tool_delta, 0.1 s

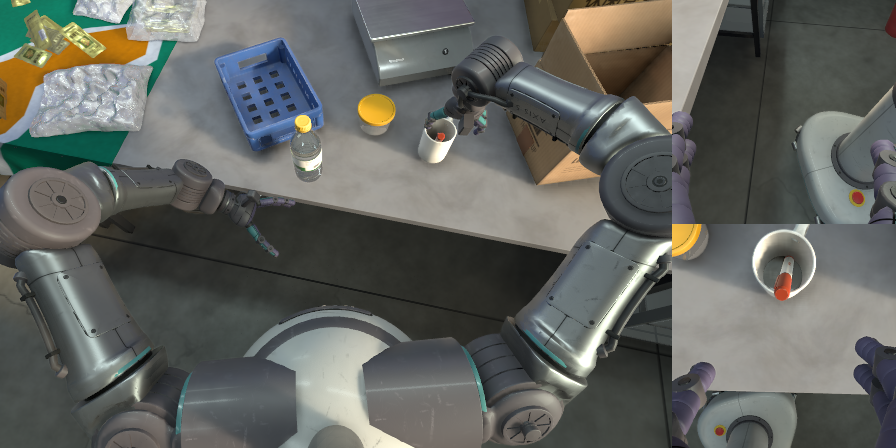R 197 506 399, 8 96 29, 99 -5 -9, 69, tips 0 -41 96, 8 40 97, -8 40 97. L -98 612 260, 80 58 -17, -22 1 -98, 83, tips 0 50 96, 8 -49 97, -8 -49 97. Camera 697, 0 92 40, 100 0 0

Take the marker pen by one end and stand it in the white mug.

done
